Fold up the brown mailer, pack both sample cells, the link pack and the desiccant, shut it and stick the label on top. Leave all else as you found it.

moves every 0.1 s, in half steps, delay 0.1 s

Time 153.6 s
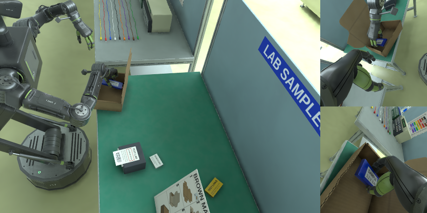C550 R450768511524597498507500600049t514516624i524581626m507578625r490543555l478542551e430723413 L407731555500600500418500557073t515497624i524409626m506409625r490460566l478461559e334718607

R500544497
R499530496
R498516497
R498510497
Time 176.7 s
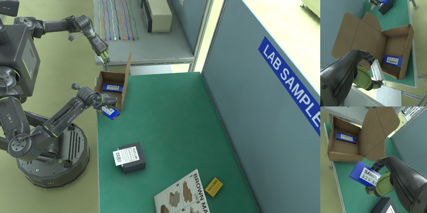C550 R456736434500600500559500581051t515513624i523578625m506579625r490543556l478542551e394706360 L438732525518597517430500572059t516489625i523413625m507416625r490457556l478458551e381723592

R445496508500490500500 L479498550500492500500
R399496514500480500500 L461498595500486500500
R396496537499478498500 L450496617499484498500
R426496564500476500500 L451498618499482498500
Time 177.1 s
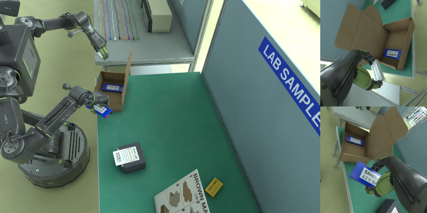C550 R443736436500600500552500586051t515513624i523578625m506579625r490543556l478542551e389705357 L433732538516597518426500567059t516489625i523413625m507416625r490457556l478458551e373722599

R467498596500476500500 L457500616498482501500
R494500617498476501500 L459500615500482503500
R506498626500476503500e604520591 L459500612501484502500
R505498624500478500500 L460498604500484500500
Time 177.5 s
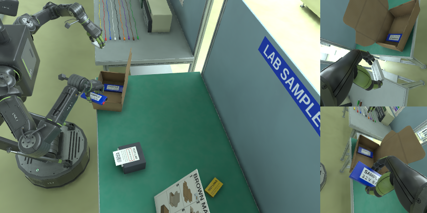C550 R437736457500600500536500593051t515513624i523578625m506579625r490543556l478542551e400709365 L423732563514597520418500557059t516489625i523413625m507416625r490457556l478458551e346713611

R503496623502478499500 L471496567
R505500622500478500500 L486494524
R523518597500478500500
R541540567502476499500
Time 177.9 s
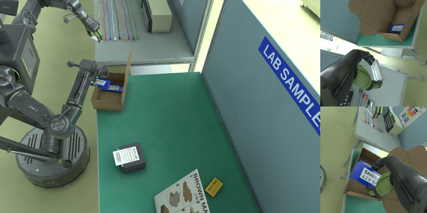C550 R439736484499600499520501598051t515513624i523578625m506579625r490543556l478542551e419711388 L419732575513597520415500552059t516489625i523413625m507416625r490457556l478458551e327697614

R549564530502480499500
R545580502502486499500
R527586492
R509586495500498497500e486536496
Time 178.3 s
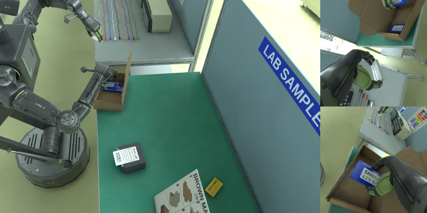C550 R449751490499600499507501600051t515513624i523578625m506579625r490543556l478542551e422718398 L419732575513597520415500552059t516489625i523413625m507416625r490457556l478458551e327697614

R500582497e486534496
R499580496e485536497
R499570496e486532498
R500554497e490524500
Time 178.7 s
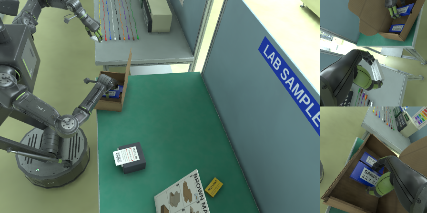C550 R449769490500600499507501600051t515513624i523578625m506579625r490543556l478542551e419726398 L419732575513597520415500552059t516489625i523413625m507416625r490457556l478458551e327697614

R500538497
R498528497
R498514497
R499504498
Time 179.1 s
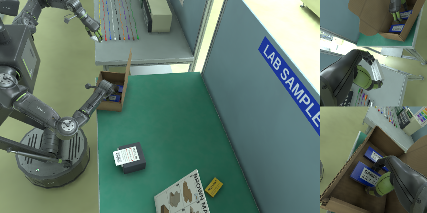C550 R449777490500600499507501600051t515513624i523578625m506579625r490543556l478542551e417730398 L419732575513597520415500552059t516489625i523413625m507416625r490457556l478458551e327697614

hold
L499498498
Rt501518498i499489499m500494499
Rt500507500i500496500m500498500
Rt500499500i500501500m500501500
Rt500497500i500503500m500503500
Rt500496500i500505500m500505500
Rt500493500i500510500m500509500r500499502l500500502
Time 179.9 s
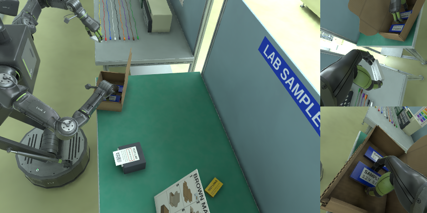C550 R449777490500600500507500600055t515510624i523580625m506581625r490543556l478542551e417730398 L419732575513597520415500552059t516489625i523413625m507416625r490457556l478458551e327697614

Rt500495500i500511500m500506501r500498506l501498505
Ri500510500r500498504l501496505
Ri501506500r500498506l501498505
Ri500499500m500501500r500499505l500500503
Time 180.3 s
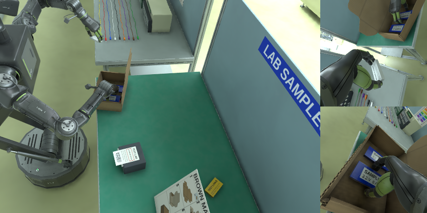C550 R449777490500600500507500600070t515505625i523591625m506587625r490541561l479539556e417730398 L419732575513597520415500552059t516489625i523413625m507416625r490457556l478458551e327697614

Rt500501500i500497500m500502500l500500503
Rt500501500i500496500
Rr500500501
R499498498
R499478498m500502501
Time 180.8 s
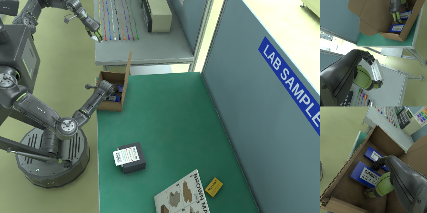C550 R449778490500600500507500600068t515505624i524589625m506587625r490540565l478539559e417730398 L419732575513597520415500552059t516489625i523413625m507416625r490457556l478458551e327697614

R499452498
R499422498
R497404500m500499500
R497394500 Lt502479497m499509498
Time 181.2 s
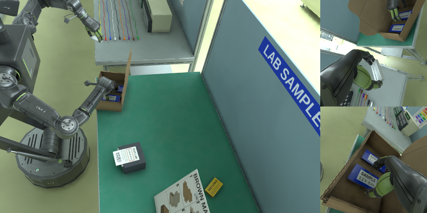C550 R449769490500600499507501600069t515505624i524588625m506589626r490540566l478539559e419727398 L419732575513597520415500552059t516489625i523413625m507416625r490457556l478458551e327697614

R497398500
R497432500e512464503
Lt502478497i500515499m500510499
Lt502480497i499518499
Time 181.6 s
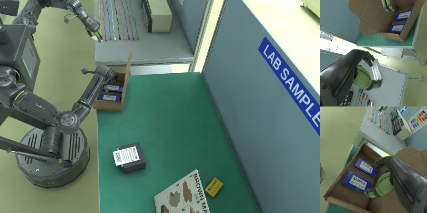C550 R449750490501600499507501600068t515505624i524588625m506589626r490540566l478539559e422718398 L419732575513597520415500552054t515487624i524411625m506424623r490457556l478458551e327697614

hold
hold
hold
R499498496
hold
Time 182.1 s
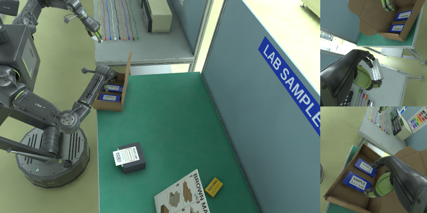C550 R449749490500600499507501600068t515505624i524588625m506589626r490540566l478539559e422718398 L419732575513597520415500552053t515487625i525410625m506428623r490457556l478458551e327697614

R499498496
R499498496 Lt504480497i498520499
hold
hold
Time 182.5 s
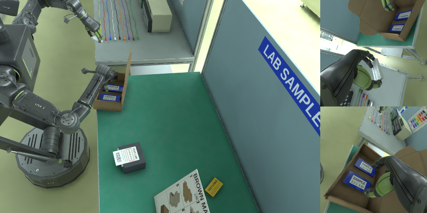C550 R449749489500600499507501600068t515505624i524588625m506589626r490540566l478539559e422718398 L419732575513597520415500552054t515487625i525409625m506428623r490457556l478458551e327697614

R486484444503518500500t500499500 L521508450500522500500e560568498
R475472392504536499500i500501500m500501500 L545520400500546500500e620620486
R471466364506542498500 L559524371500556500500e646618468
R470466366506542498500 L557520373503558500500
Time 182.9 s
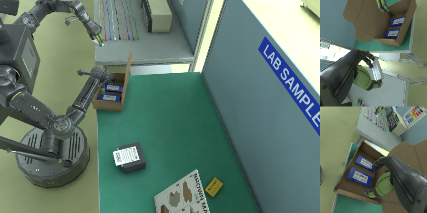C550 R447747479501600500520499598069t515505625i524588625m506589626r490540566l478539559e416716386 L424734565516597517424501565054t516488625i525409625m506428623r490457556l478458551e340710612

R468466367504542499500 L556520378502558499500
R468466370502544499500t500499500i500501500 L554522382500556500500
R468466370502544499500 L554524382500556500500
R473466373504542499500t500499500m500501500 L557522383499556498500
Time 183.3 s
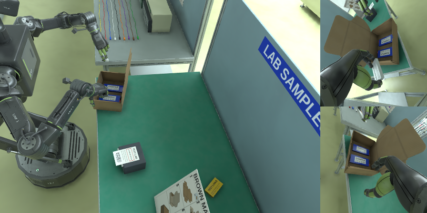C550 R441740451504600503549496587070t515505625i524589625m506589626r490540566l478539559e396709362 L437739539521597510458500591054t516488625i525409625m506428623r490457556l478458551e368725600

R494472390504542499500 L557522383499556498500
R523476410504542499500t500499500i500501500 L554528391499554498500
R569486445503542498500 L537546424499538498500
R598492475502540499500 L518566462499518498500t504479497
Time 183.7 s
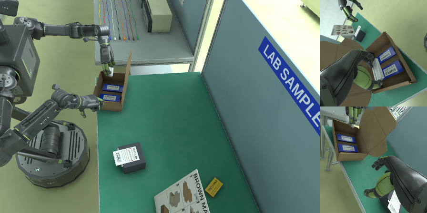C550 R440734427506600505574492567071t515504625i524590625m506590626r490540566l478539559e373699350 L449745513524597501498500600054t516488625i525409625m506428623r490457556l478458551e389729582

R572496497500524500500 L507582489499506498500
L500586503
R500496503499502498500 L494572502
L494558502
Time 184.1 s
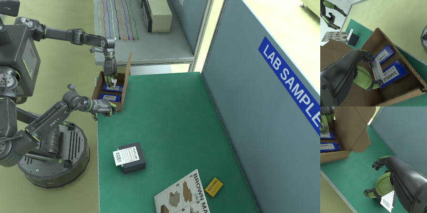C550 R454734423507600504585492552072t515503625i524591625m506590626r490540566l478539559e381703353 L452761508524597498507500600054t517488625i525409625m506428623r490457556l478458551e389735577

L497544500
L498534501
L500518503
R497498502
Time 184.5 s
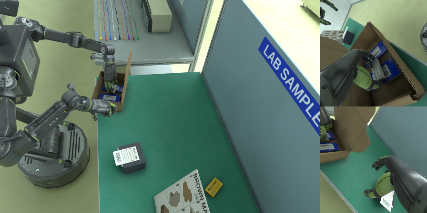C550 R454733423507600504585491551072t515503625i524591625m506590626r490540566l478539559e381703353 L451771507524597498507501600054t517488625i525409625m506428623r490457556l478458551e386740576

Lt498483496i499514499m500506500
Lt498490498i500511500m500504500
Lt498494499i500508500m500501501
Lt498497500i500506500m500499501
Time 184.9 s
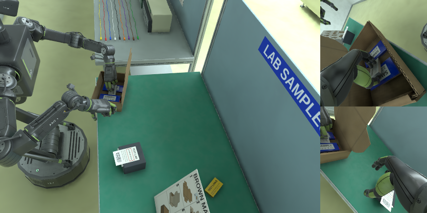C550 R454733423507600504585492552072t515503625i524591625m506590626r490540566l478539559e381703353 L452772507524597497507501600035t517476624i523422625m506430624r490457556l478458551e386740576

R500498503 Lt498499500i500504500m500497501
R498498504 Lt498500500m500496501r500500501l501501501
R498496504 Lt499501500i500503500r500501503l501501502
Lt499501500r500501504l501501503
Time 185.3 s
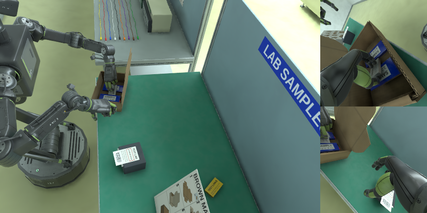C550 R454734424507600504585492552072t515503625i524591625m506590626r490540566l478539559e381703353 L452772507524597497506502600037t516478624i523423626m506428625r490457556l478458551e386740576

Lt499499500i501504500m500501500l500501503
Lt499499500r500501503l500501503
L498498501500500500500r500501503
Ll501501502
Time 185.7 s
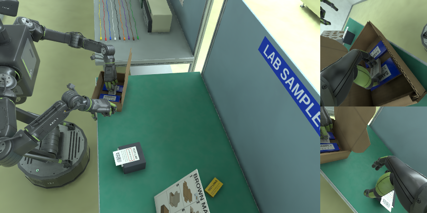C550 R454733424507600504585492552072t515503625i524591625m506590626r490540566l478539559e381703353 L452772507524597497507502600038t515479624i523424626m506427625r490459561l478460555e386740576

hold
Lr500500501
L498498501500500500500
hold
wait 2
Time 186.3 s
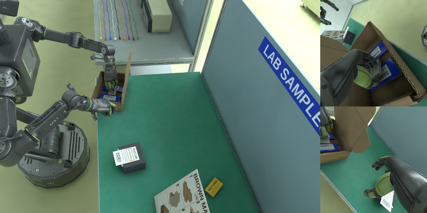C550 R454733424507600504585492552072t515503625i524591625m506590626r490540566l478539559e381703353 L452772507524597496506502600038t515479624i524425626m506428625r490459563l479461557e386740576

Lt500499500l500500501
Lt500505500i500496500m500494501r500500501
Lt500516500i500486500m500483501r500500502l500500502
Lt500521500i500481500m500478501
Lt500517500i500485500m500484500r500500502
Lm500492499
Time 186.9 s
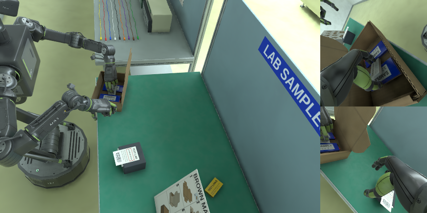C550 R454733424507600504585492552072t515503625i524591625m506590626r490540566l478539559e381703353 L452772507524597497506502600072t515496625i524409626m506409626r490459565l478461559e386740576

hold
hold
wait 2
L497482502503500500500
L497462505
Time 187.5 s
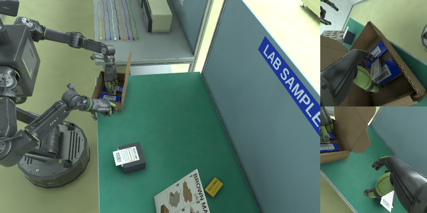C550 R454733424507600504585492552072t515503625i524591625m506590626r490540566l478539559e381703353 L452772507524597497506502600081t515502625i524405626m506405625r490459566l479461559e386740576

L497436505502500499500
L497418502
L498408501
L498412501
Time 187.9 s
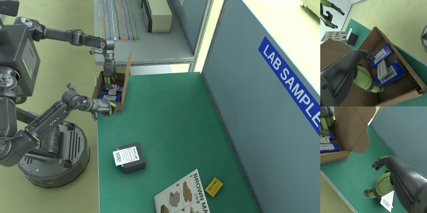C550 R454733424507600504585492552072t515503625i524591625m506590626r490540566l478539559e381703353 L451760507525597498507500600081t515501625i524405626m506405625r490459566l479461559e389735577

L497444500
hold
L498498501
hold
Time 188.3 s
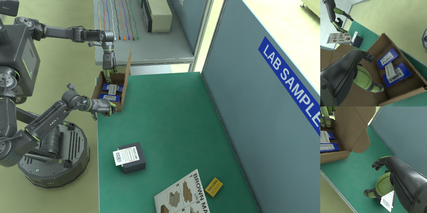C550 R454733424507600504585492552072t515503625i524591625m506590626r490540566l478539559e381703353 L451748507524597498507500600081t515501625i524405626m506405625r490459566l479461559e392730577

hold
hold
L462484536497478505500
L425472570496456511500
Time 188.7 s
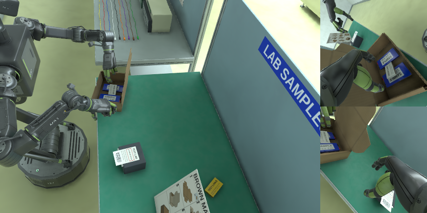C550 R454733424507600504585492552072t515503625i524591625m506590626r490540566l478539559e381703353 L451748508524597498505501600081t515501625i524405626m506405625r490459566l479461559e392730577

L409468588494446512500
L411468587494446512500
L412468586494446512500
L412468583493444513500
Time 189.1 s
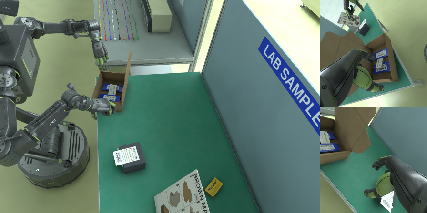C550 R454733424507600504585491552072t515503625i524591625m506590626r490540566l478539559e381703353 L432741526516599502467504594081t515501625i524405626m506405625r490459566l479461559e375729594

L412468583494444515500
L414468584496448514500
L425472573494456512500
L438478560495462509500
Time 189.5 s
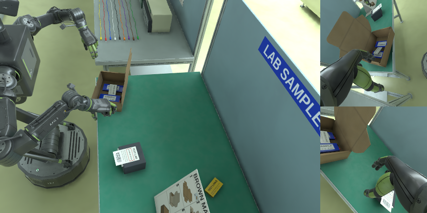C550 R454733424507600504585492552072t515503625i524591625m506590626r490540566l478539559e381703353 L414735544506600502433503574081t515501625i524405626m506405625r490459566l479461559e351719609

L447480552496466508500
L463484534498478507500
L483492514
L497498502501498502500
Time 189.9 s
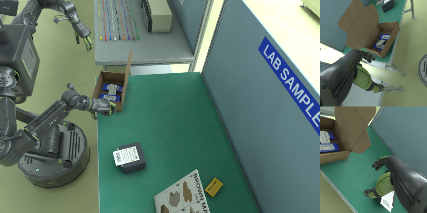C550 R454733424507600504585491552072t515503625i524591625m506590626r490540566l478539559e381703353 L405732553500600499419501559081t515501625i524405626m506405625r490459566l479461559e328698614

hold
L500500500500500500500
hold
hold
